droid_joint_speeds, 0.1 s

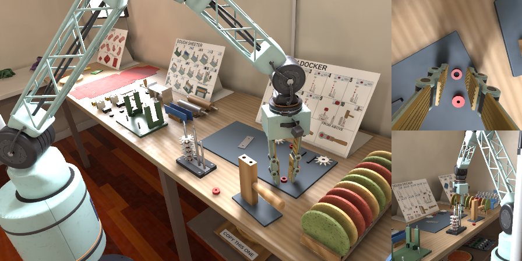R joints 43 42 96 0 42 -97, 620 -561 33, 0 0 -100, -81 59 0, 35. Torso joints 88. Camera -23 -1017 672, 50 71 -50, 76 -63 -13

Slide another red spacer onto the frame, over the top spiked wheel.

[0.00, 0.00, 0.00, 0.00, 0.00, 0.00, 0.92, 0.000]
